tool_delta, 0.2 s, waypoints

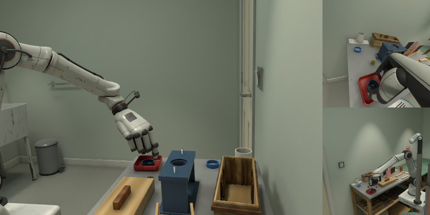R -73 367 951, 20 97 15, 59 0 -81, 37, tips 22 26 177, 22 107 178, 9 62 103, -14 57 91, -30 54 82. Camera 1245, -1 19 98, 100 6 0

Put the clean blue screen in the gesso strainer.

R530518496498506503501t500499500i500500500m500500502r500500503l500500502
